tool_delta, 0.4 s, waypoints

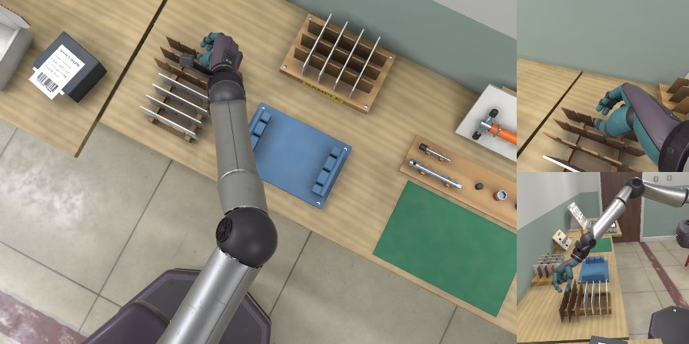R -142 1296 478, -51 82 26, 46 0 89, 13, tips 15 32 124, 23 60 125, 6 61 125, -10 40 66, -21 39 60. Camera 1389, -1 99 15, 100 1 0

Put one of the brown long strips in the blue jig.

R489501516500500499501t500500499i501500500m500501500r500500500l500500500
